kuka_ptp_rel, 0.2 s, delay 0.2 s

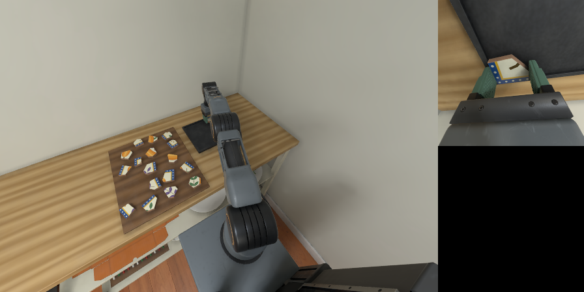R joints 19 69 34 0 77 -20, 667 -203 35, 0 0 -100, -2 100 0, 62. Torso joints 462. Base. Camera 7 127 646, 56 -33 -76, -51 -86 0

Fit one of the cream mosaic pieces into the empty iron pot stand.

PTP_REL {A1 -0.02, A2 0.44, A3 -0.77, A4 0.00, A5 0.33, A6 0.01}
GRIP(77.5)
